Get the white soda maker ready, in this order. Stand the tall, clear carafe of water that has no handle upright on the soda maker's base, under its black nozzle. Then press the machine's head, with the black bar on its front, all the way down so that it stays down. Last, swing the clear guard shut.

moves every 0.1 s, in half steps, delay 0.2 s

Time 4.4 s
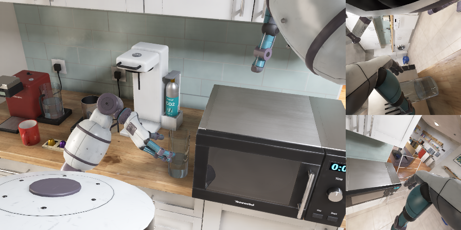C530 R555548395500600501586499550119t521486652i530630654m506630655e564553288 L497672488581553522473500596109t522507653i530378655m506377654e394715445

L546514512t500496500i500504500m500505500
L535508510t500495500i500504500m500505500
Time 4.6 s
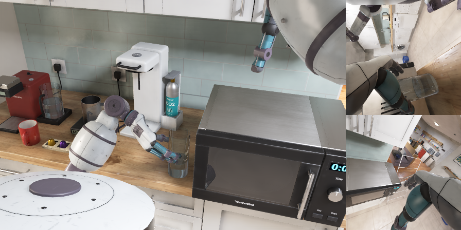C530 R555548395500600501586499550119t521486652i530630654m506630655e564553288 L502674490581553522473500596103t522504653i530381655m506380654e397715446

L527504508i500504500m500505500
L514502505t500496500i500504500m500505500
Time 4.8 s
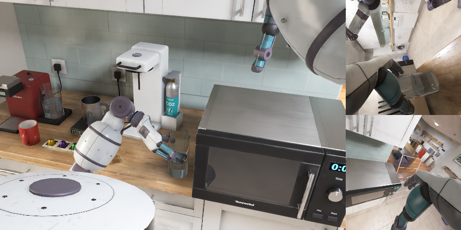C530 R555548395500600501586499550119t521486652i530630654m506630655e564553288 L507676491581554522473500596097t522501653i530384655m506383654e399714447

L504500501t500495500i500504500m500505500
Li500504500m500505500
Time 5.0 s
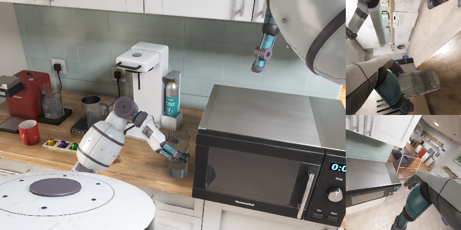C530 R555548395500600501586500550119t521486652i530630654m506630655e564553288 L508676492581553523473500596093t522499653i530386655m506386654e400714448

Lt500496500i500504500m500505500
Lt500496500i500504500m500505500
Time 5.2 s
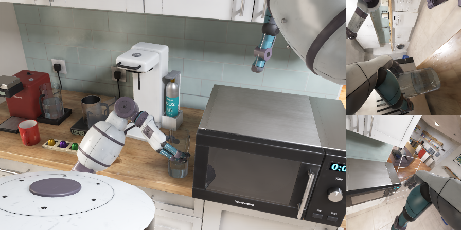C530 R555548395500600501586500550119t521486652i530630654m506630655e564553288 L509676492582553523473500596086t522496653i530388655m506389654e400714448

Lt500496500i500504500m500505500
Lt500496500i500504500m500505500
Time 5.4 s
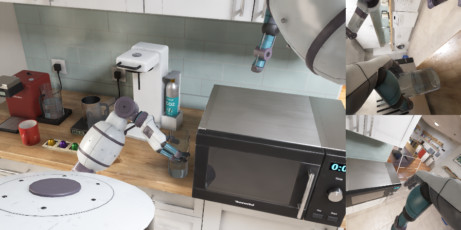C530 R555548395500600501586500550119t521486652i530630654m506630655e564553288 L509676492582553523473500596082t522494653i530391655m506392654e400714448

Lt500496500i500504500m500505500
Lt499496500i500504500m500505500
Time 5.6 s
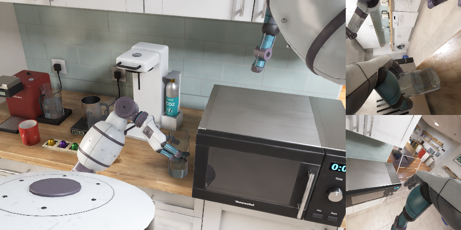C530 R555548395500600501586500550119t521486652i530630654m506630655e564553288 L509676492582553523473500596077t522491653i530393655m506395654e400714448

Lt499496500i501500500m500505500
Lt500501500i500499500m500505500
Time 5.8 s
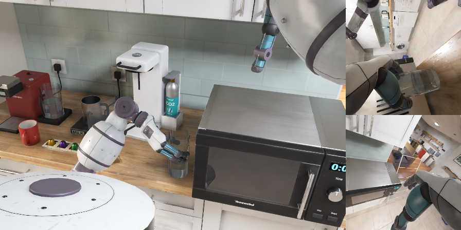C530 R555548395500600501586500550119t521486652i530630654m506630655e564553288 L509676491582553523473500596073t522490653i530395655m506398654e400714448

Lt500495500i500503500m500501500
Lt501484499i500511499m500504499
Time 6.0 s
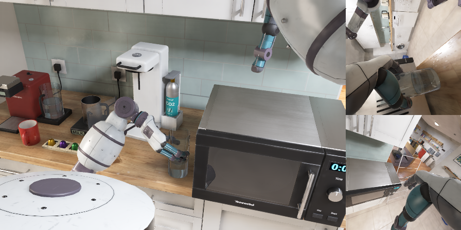C530 R555548395500600501586500550119t521486652i530630654m506630655e564553288 L509676491582553523473500596072t521490653i530394655m506400655e400714448

Lt501473497i500517499m500507498
Lt502472497i500517499m500509498
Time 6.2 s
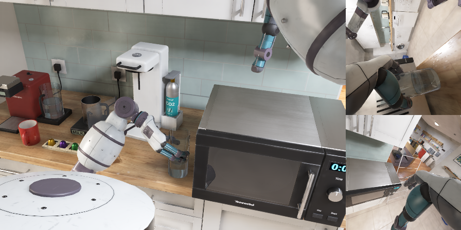C530 R555548395500600501586500550119t521486652i530630654m506630655e564553288 L509676491582553523473500596071t522489653i530396655m506400655e400714448

Lt502471496i499519498m500511498
L500498500
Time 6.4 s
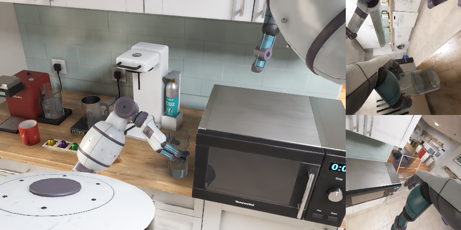C530 R555548395500600501586500550119t521486652i530630654m506630655e564553288 L509676492582553523473500596069t521487653i530396655m506400654e400714448

L500484500
L500468500
L498462500
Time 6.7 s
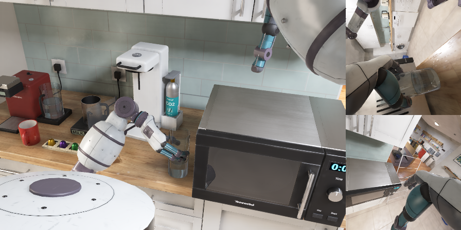C530 R555548395500600501586500550119t521486652i530630654m506630655e564553288 L509676492581553523473500596068t522487653i530396654m506401654e400714448

L498466499
L498478499
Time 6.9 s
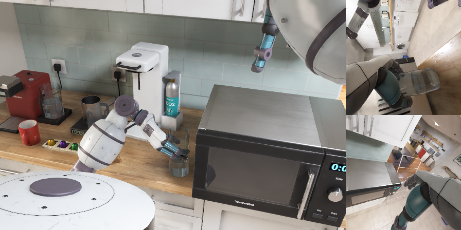C530 R555549395500600501586500550119t521486652i530630654m506630655e564553288 L509672492581553523473500596068t523487653i530396654m506401654e400712450

Lt499471496
hold
